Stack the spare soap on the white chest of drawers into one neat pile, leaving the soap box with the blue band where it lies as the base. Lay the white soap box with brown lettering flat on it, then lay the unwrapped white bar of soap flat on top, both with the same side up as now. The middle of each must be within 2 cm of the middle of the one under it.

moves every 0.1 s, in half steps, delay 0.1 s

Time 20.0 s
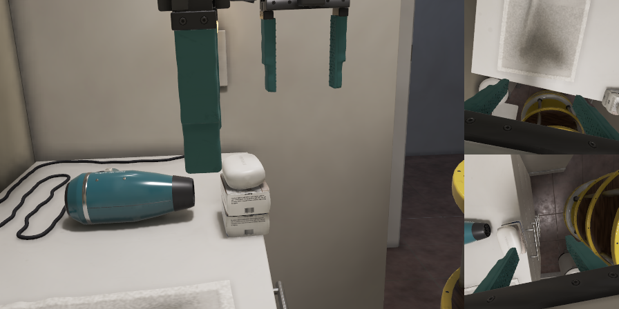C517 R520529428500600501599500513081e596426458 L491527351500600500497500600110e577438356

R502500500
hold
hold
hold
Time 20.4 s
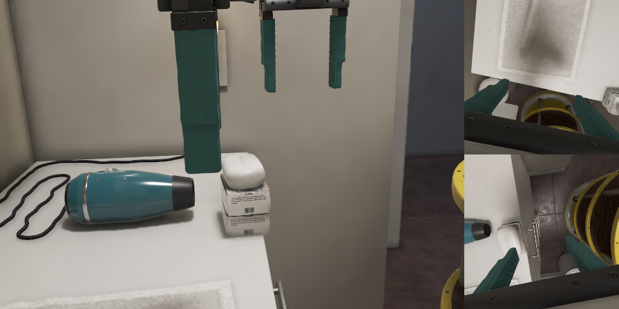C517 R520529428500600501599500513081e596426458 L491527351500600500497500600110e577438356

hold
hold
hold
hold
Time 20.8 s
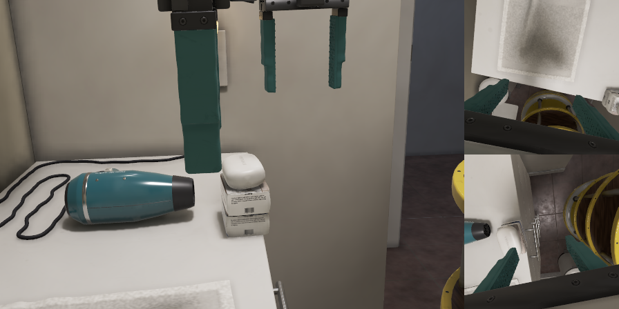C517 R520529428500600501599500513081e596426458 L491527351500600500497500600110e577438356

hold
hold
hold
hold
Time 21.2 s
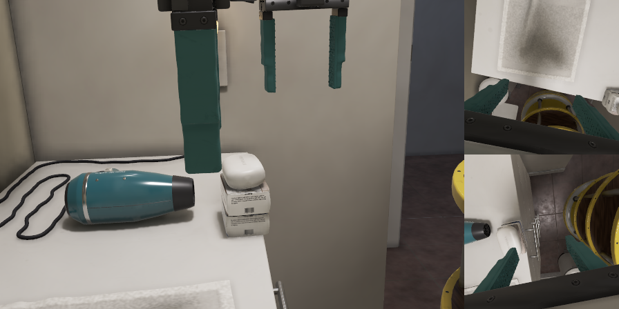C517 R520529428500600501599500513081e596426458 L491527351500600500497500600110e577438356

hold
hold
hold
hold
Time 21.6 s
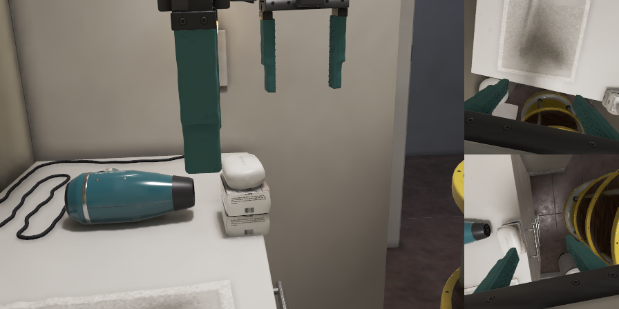C517 R520529428500600501599500513081e596426458 L491527351500600500497500600110e577438356

done
